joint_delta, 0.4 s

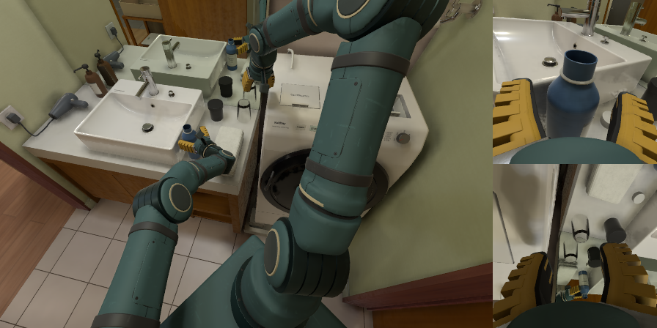R joints 45 18 15 100 -36 35 20, 502 -524 940, 29 -18 -94, 50 86 -2, 50. L joints -37 105 15 48 38 -71 132, 640 -307 740, 99 0 -11, 0 -100 0, 72. Torso joints 17. Camera 62 -50 1403, 41 -40 -82, -69 -72 0

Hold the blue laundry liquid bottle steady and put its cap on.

R494645578384479523341499 L504541498416499542479499
